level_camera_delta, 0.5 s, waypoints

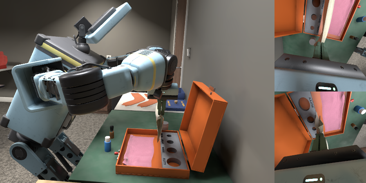R 101 262 686, 3 96 28, -100 1 9, 2. L 117 263 868, -1 99 -13, -100 0 8, 2. Base. Camera 476, 0 25 97, 100 -2 0

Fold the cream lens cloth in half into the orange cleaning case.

R484561443499500500501 L484561443499500500498 B500500500
